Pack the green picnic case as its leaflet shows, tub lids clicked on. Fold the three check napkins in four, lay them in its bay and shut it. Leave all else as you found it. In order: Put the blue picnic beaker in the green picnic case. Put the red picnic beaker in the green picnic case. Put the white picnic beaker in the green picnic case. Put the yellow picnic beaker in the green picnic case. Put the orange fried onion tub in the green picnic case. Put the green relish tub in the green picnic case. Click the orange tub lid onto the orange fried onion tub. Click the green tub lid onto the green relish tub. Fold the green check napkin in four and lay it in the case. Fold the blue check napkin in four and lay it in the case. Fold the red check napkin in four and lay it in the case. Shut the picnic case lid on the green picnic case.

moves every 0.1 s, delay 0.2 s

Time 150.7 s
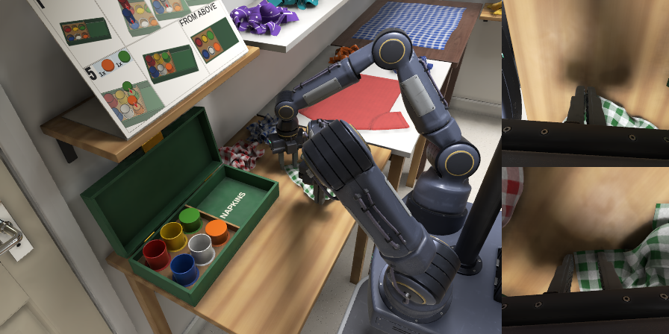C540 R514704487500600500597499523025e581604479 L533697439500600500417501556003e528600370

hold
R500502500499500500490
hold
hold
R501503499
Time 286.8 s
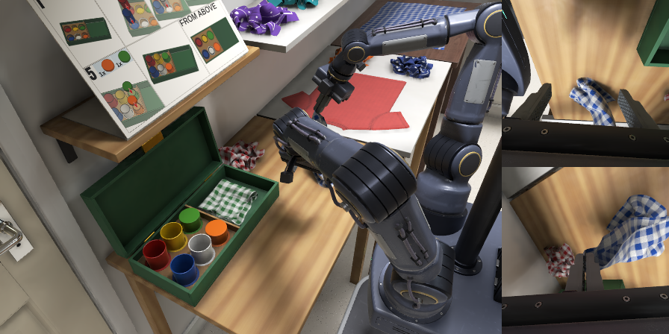C540 R536659499464591520562539432002e632590474 L528672440523591535417500555091e537596348

R490521517500496497500 L506501497499500501500
R493523517499496496500 L505501497499500501500
R493524515499496495500 L505500498499500501500
R493524514498496494500 L505500499498500501500
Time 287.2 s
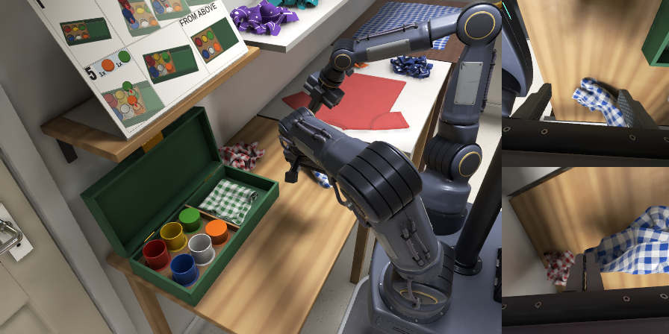C540 R532667506465592519566538436002e624589471 L530672439522592533417500555091e538596348

R493524514498496494500 L505500499
R494524514498496495500 L505501499499500501500
R494524514498496495500 L506500498499500501500
R493525515498496494500 L506500498499500501500
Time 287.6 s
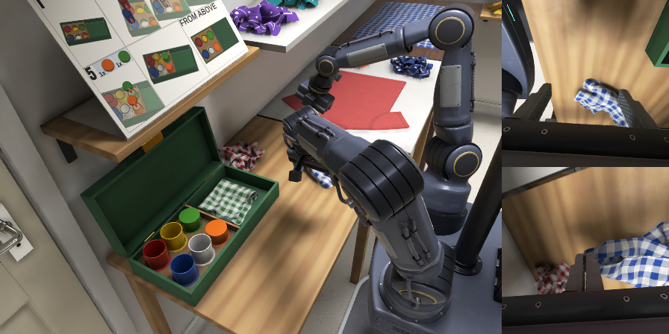C540 R529678513472595515573531439002e610590472 L531673439521593531417500555091e539595348

R493524514498496494500 L505501499499500501500
R494522513498496495500 L504501499499501501500
R495518511499497496500 L504501499498500501500
R496514508499498496500
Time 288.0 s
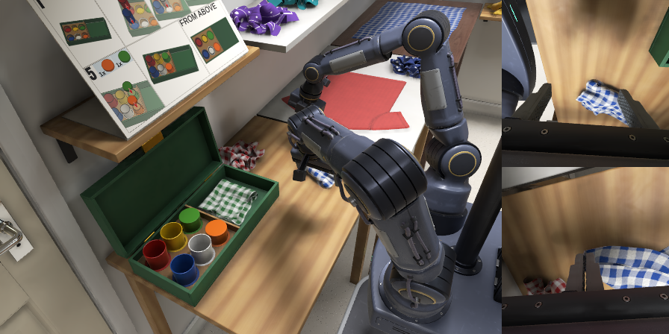C540 R525688519480597510579523443002e597595476 L533673438520593530417500555091e540595348

R498510506 L503500499
R500505503500499499500
hold
hold
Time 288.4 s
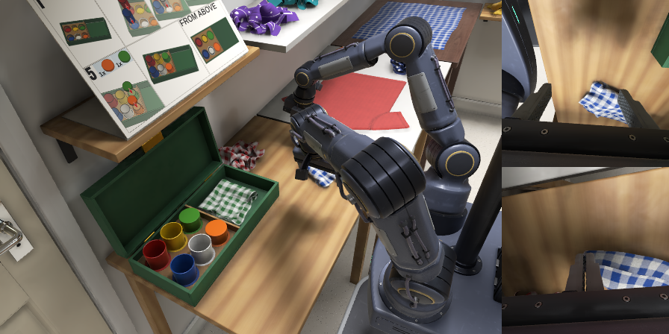C540 R524695522485598508582517445002e590599479 L534674438519594528417500555091e540595349

hold
hold
L503501504499497500496
L507504509497493501491
R500499500 L510507515496488501500
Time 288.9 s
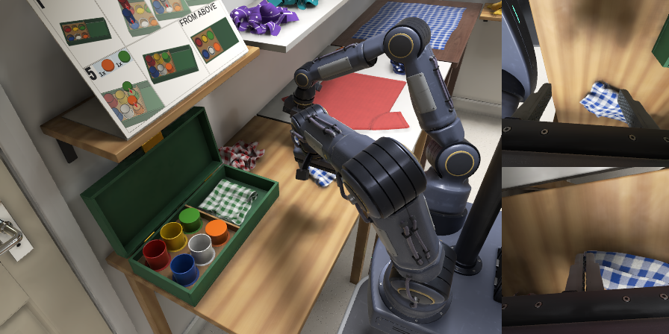C540 R524695523485598508582517446002e589599479 L535674438519594528416500555091e540595349

L512508517495485501485
L513508519495483501500
L514508519494484501494
L515509519494484500500
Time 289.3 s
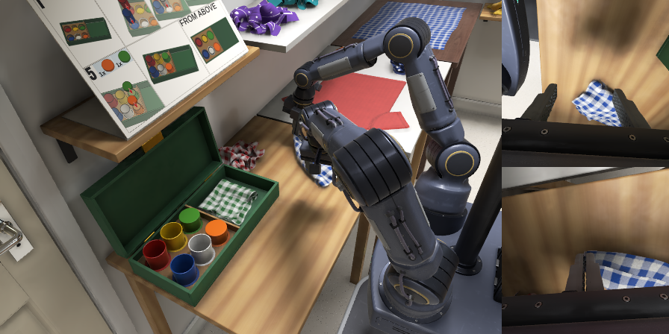C540 R523695523485598508582517446002e589599479 L539677446512596525407503536076e537595357

L514509519494483500495
L514509519495483501500
L514509519495483501494
L514509518494483501500
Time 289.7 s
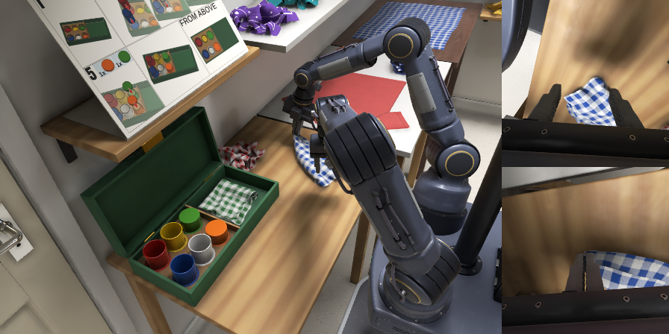C540 R523695523485598508582517446002e589599479 L544680453508598519401505516065e536596367

L514508518494484501495
L514508519495484501500
L514509518495484501494
L514509518495484500500e506509531
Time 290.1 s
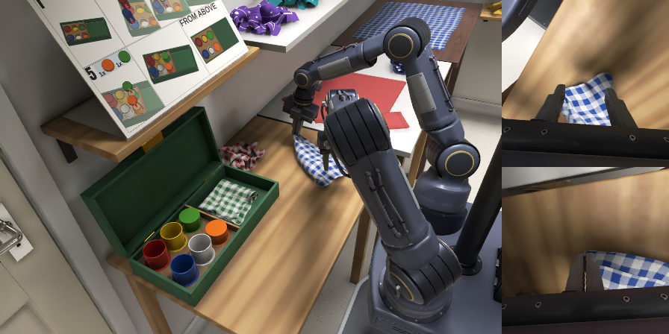C540 R523695523485598508582517446002e589599479 L549684462503599512400504492054e538597381

L514508518495483500496
L513507517495485500500
L512506514495487501500
L509505510497490501500
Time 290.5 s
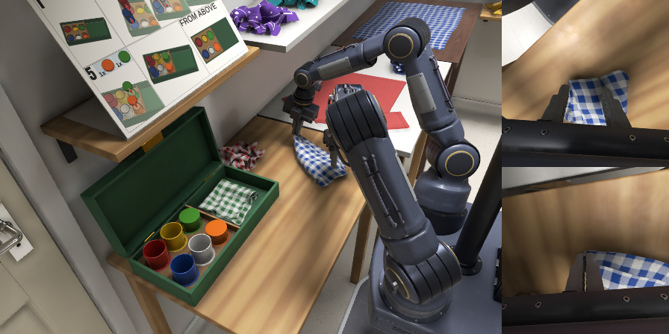C540 R523695523485598508582517446002e589599479 L554688470501600504405502468044e540600394

L506503506498493500500
L503501503499497500500
L501500501500499500497
L500500499501500500497
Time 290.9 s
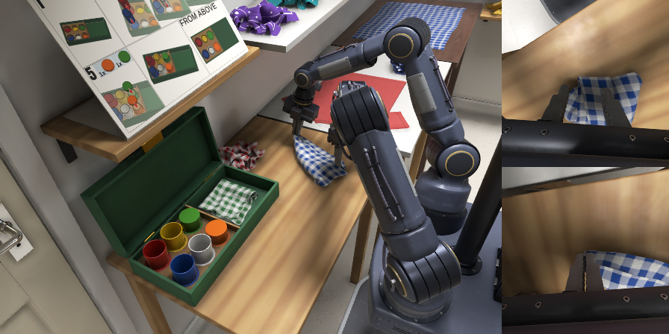C540 R523695523485598508582517446002e589599479 L557690474500600499410500456044e544603402

L500499498500500500497
hold
hold
hold
